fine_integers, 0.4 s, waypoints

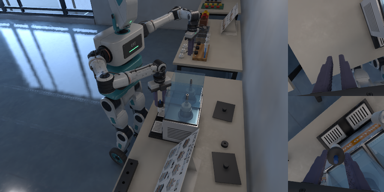R 435 -155 979, 1 0 -100, 52 86 0, 41. L 420 300 1100, 0 0 -100, 0 -100 0, 16. Base. Camera 922 -961 1809, -47 62 -63, 83 56 -6
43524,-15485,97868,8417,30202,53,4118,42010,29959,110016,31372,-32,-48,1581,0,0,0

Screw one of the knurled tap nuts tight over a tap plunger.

43531,-15476,97848,20490,23716,8,3624,42008,29967,110002,31371,-30,-50,1581,23,1,1
